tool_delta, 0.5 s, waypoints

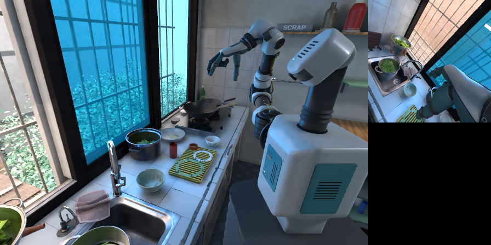R 162 149 817, -20 98 -3, -98 -21 -5, 93, tips 15 -6 124, 23 100 126, 6 103 125, -10 40 66, -21 39 59. Base. Camera 819, 1 41 91, 100 -2 0

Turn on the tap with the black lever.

R480564554528506493498t500500500i501500500m500497500r500500499l501500501 B500500500
